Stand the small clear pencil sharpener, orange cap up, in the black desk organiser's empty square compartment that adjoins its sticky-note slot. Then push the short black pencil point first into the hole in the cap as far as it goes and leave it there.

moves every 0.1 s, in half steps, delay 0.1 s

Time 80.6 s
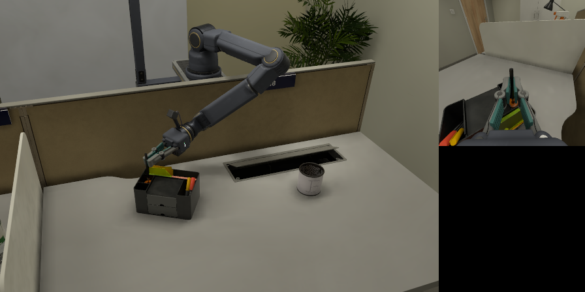C532 R452669499436517425424501565006e545611547

R500512502
R500510500
R500510498
R500510500
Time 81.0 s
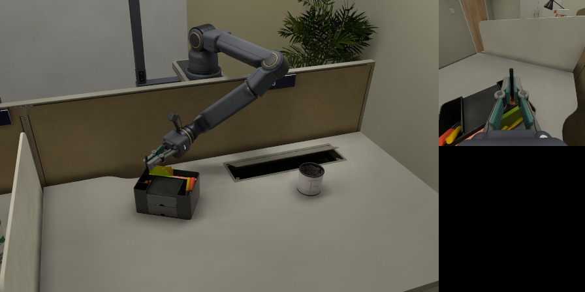C532 R452672499436517425424501565006e544613547

R500510500
R500506500
R500504500
R500504500
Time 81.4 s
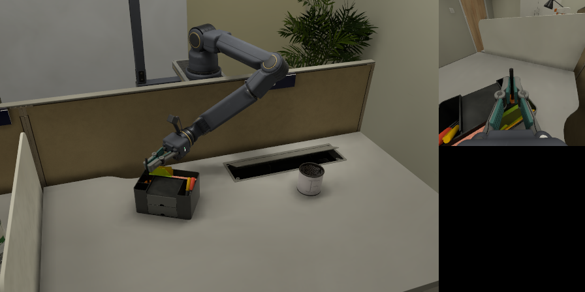C532 R452673499436517425424501565006e544614547

R500504500
hold
R500502500
R500504500
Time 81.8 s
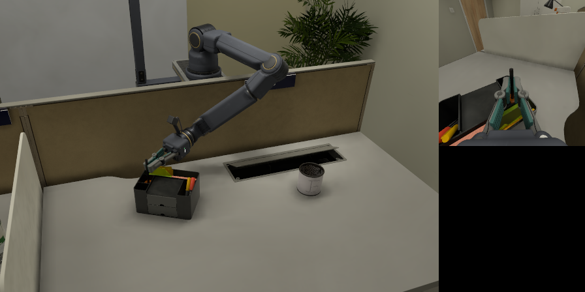C532 R452674499436517425424500565006e544615547

R500504500
R500504500
hold
R500502500
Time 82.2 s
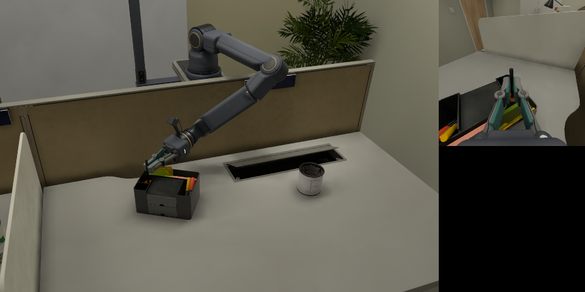C532 R452675499436517425424501565006e544615547

R500504500
R500504500
R500504500
hold
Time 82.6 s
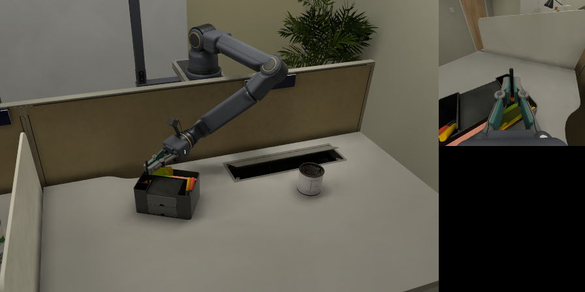C532 R452676499436517425424501565006e544616547

R500504500
R500506500
R500500500
hold
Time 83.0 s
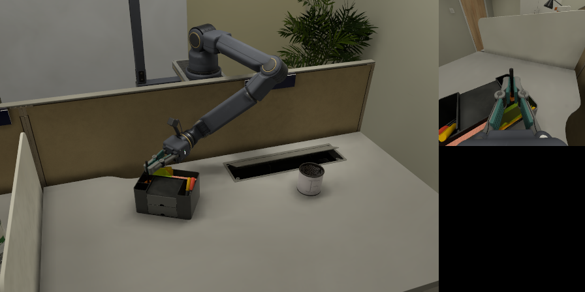C532 R452676499436517425424501565006e544616547

hold
hold
hold
hold
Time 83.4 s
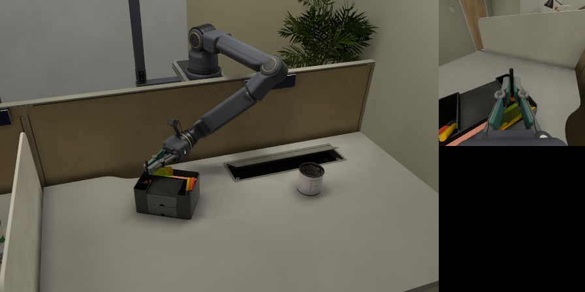C532 R452676499436517425424501565006e544616547

hold
hold
hold
hold
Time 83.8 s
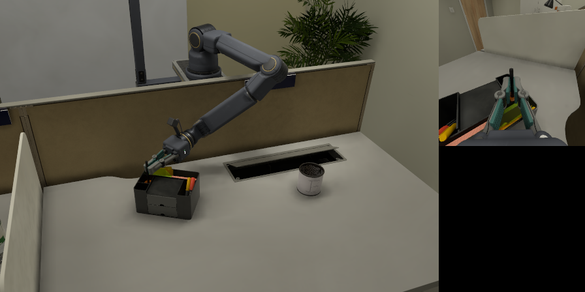C532 R452676499436517425424501565006e544616547

hold
hold
hold
R500500500500500500528
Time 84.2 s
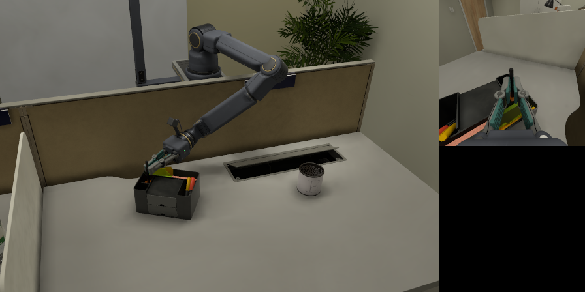C532 R452676499436517425424501565006e544616547

hold
hold
hold
hold
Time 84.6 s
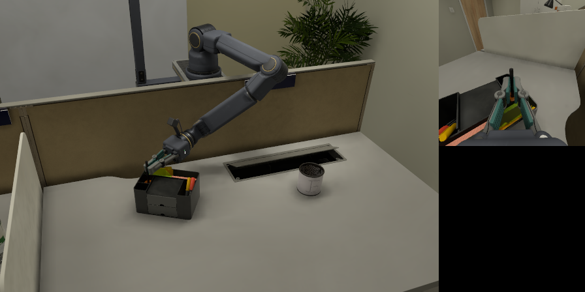C532 R452676499436517425424501565009e544616547

hold
hold
hold
R502500500
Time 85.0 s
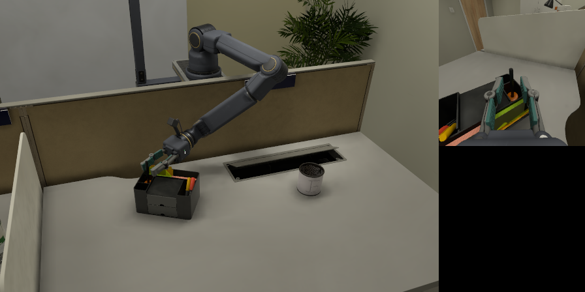C532 R452676499436517425424501565034e544616547

R510496510
R520490523
R528470533
R531446535
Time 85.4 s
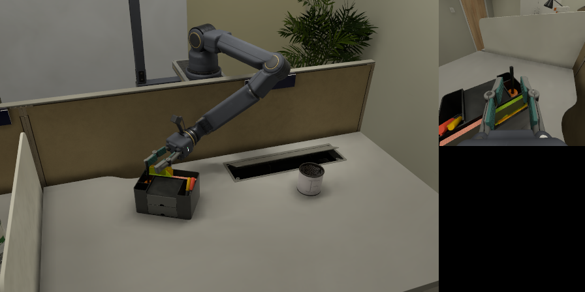C532 R456672504436518425424500565034e547612550

R523434527
R511434515500500500500e513438523
R505448505
R502466502
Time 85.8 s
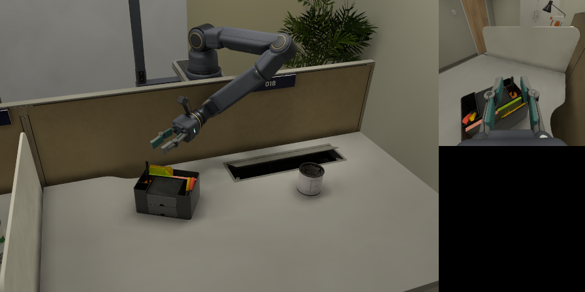C532 R459659508436518425424501565034e551599555

R500482500
hold
hold
hold
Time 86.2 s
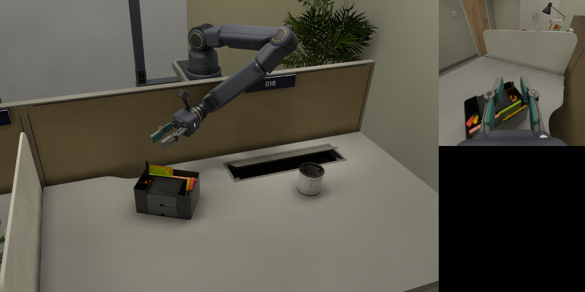C532 R459657508436518425424501565034e551596556

hold
hold
hold
hold
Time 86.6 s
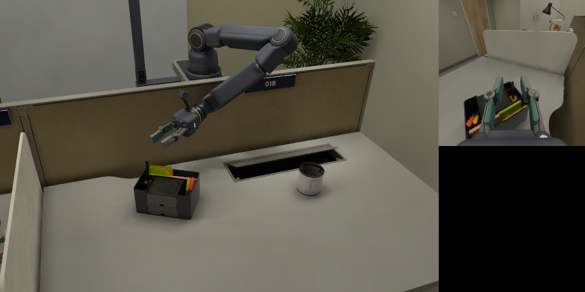C532 R459657508436518425424501565034e551597556

hold
hold
hold
hold
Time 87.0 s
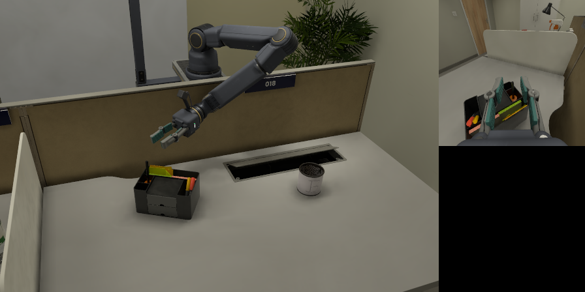C532 R459657508436518425424501565034e551597556

hold
hold
hold
hold
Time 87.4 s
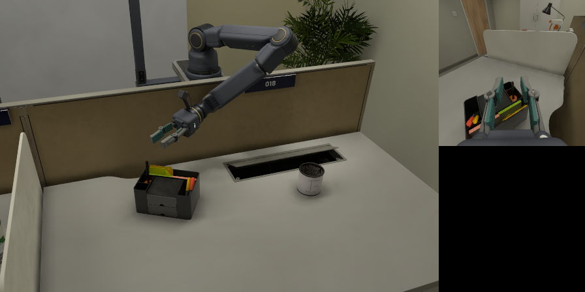C532 R459657508436518425424501565034e551597556

hold
hold
hold
hold
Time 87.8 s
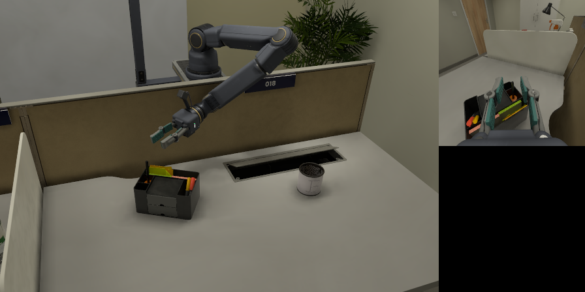C532 R459657508436518425424501565034e551597556

hold
hold
hold
hold
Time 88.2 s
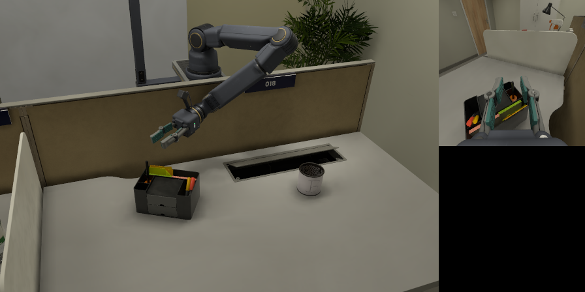C532 R459657508436518425424501565034e551597556

hold
hold
hold
hold
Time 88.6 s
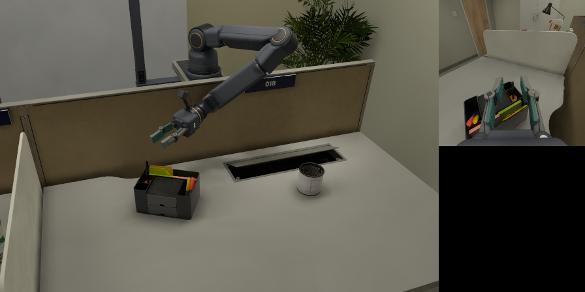C532 R459657508436518425424501565034e551597556

hold
hold
hold
hold
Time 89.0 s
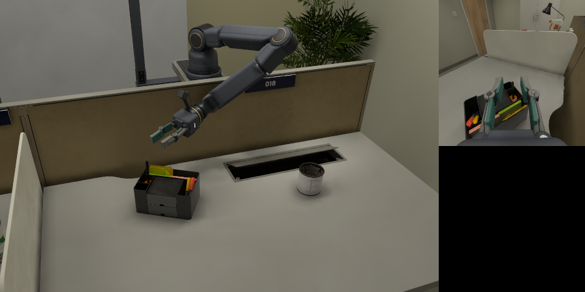C532 R459657508436518425424501565034e551597556

done
